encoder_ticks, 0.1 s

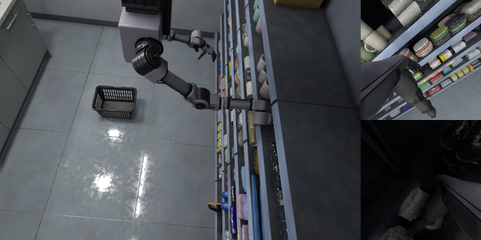R joints 46 3 50 36 -10 55, 837 -252 1352, 76 65 -4, 65 -76 0, 96, tips 15 -11 124, 26 104 125, 5 104 125, -16 105 122, -39 101 104. L joints -13 22 89 22 -39 0, 395 410 984, 0 0 -100, -100 0 0, 96, tips 15 12 123, 26 -105 124, 5 -106 125, -16 -106 122, -40 -102 103. Torso joints 775. Base. Camera 170 -965 2431, 4 49 -87, 99 7 8
2572,2077,2613,2458,1940,2669,96,15,-11,124,26,104,125,5,104,125,-16,105,122,-39,101,104,1900,2293,3065,2295,1601,2045,96,15,12,123,26,-105,124,5,-106,125,-16,-106,122,-40,-102,103,775,0,0,2048

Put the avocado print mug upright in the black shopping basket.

2594,2070,2576,2478,1953,2643,96,15,-11,123,26,104,125,5,104,125,-16,104,122,-40,101,104,1899,2294,3065,2295,1600,2045,96,15,12,123,26,-105,124,5,-106,125,-16,-106,122,-40,-102,103,775,0,0,2048
